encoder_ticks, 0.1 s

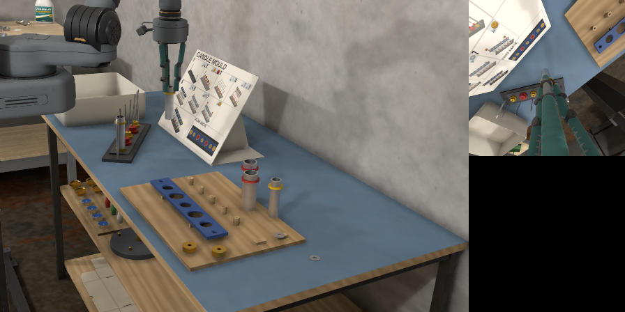R joints 28 -66 36 99 -14 53 27, 501 170 224, 0 0 -100, -4 -100 0, 24. Torso joints 868. Base. Camera -215 -1425 693, 48 80 -37, 87 -50 5
2361,1291,2455,3171,1884,2652,2361,24,868,0,0,2048

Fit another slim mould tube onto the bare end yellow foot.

2279,1320,2467,3102,1865,2718,2392,15,868,0,0,2048
